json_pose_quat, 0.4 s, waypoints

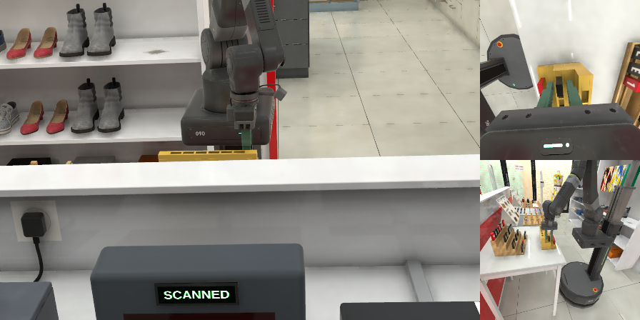R 438 91 91, 0 0 -100, 100 2 0, 26. Base. Camera 2020 252 751, -91 -10 -40, -9 99 -5
{"arm": {"position": [0.438, 0.091, 0.091], "rotation": [0.001, 0.701, 0.713, 0.001], "gripper": 0.026}, "base": [0.000, 0.000, 0.000]}

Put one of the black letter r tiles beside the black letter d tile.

{"arm": {"position": [0.450, 0.091, 0.197], "rotation": [0.001, 0.704, 0.710, 0.002]}}
